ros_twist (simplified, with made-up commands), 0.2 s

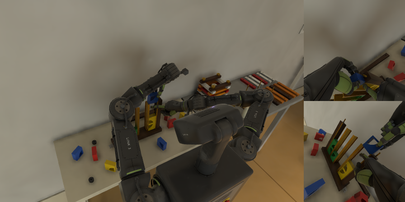R 450 -151 921, 22 16 -96, 79 56 27, 0, tips 28 84 87, 27 143 97, 6 40 64, -10 38 59, -21 38 54. L 519 -116 1055, -1 9 -100, -100 0 1, 18, tips 15 -29 124, 25 -63 125, 6 -63 126, -10 -43 56, -22 -42 51. Base. Camera -190 346 1736, 64 -40 -66, -49 -87 5

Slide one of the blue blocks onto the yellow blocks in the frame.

right_twist: {linear: {x: 0.002, y: 0.001, z: -0.001}, angular: {x: 0.00, y: 0.00, z: 0.00}}
right_gripper: {position: 0.000}
right_thumb: {thumb_x: 0.000, thumb_y: 0.000, thumb_z: 0.000}
right_index: {index_x: 0.000, index_y: 0.000, index_z: 0.000}
right_middle: {middle_x: 0.000, middle_y: 0.000, middle_z: 0.000}
right_ring: {ring_x: 0.000, ring_y: 0.000, ring_z: 0.000}
right_little: {little_x: 0.000, little_y: 0.000, little_z: 0.000}
left_twist: {linear: {x: -0.003, y: 0.016, z: -0.012}, angular: {x: -0.22, y: -0.01, z: 0.00}}
left_gripper: {position: 0.003}
left_thumb: {thumb_x: 0.000, thumb_y: 0.000, thumb_z: 0.000}
left_index: {index_x: 0.000, index_y: 0.000, index_z: 0.000}
left_middle: {middle_x: 0.000, middle_y: 0.000, middle_z: 0.000}
left_ring: {ring_x: 0.000, ring_y: 0.000, ring_z: 0.000}
left_little: {little_x: 0.000, little_y: 0.000, little_z: 0.000}
cmd_vel: {linear: {x: 0.000, y: 0.000}, angular: {z: 0.00}}
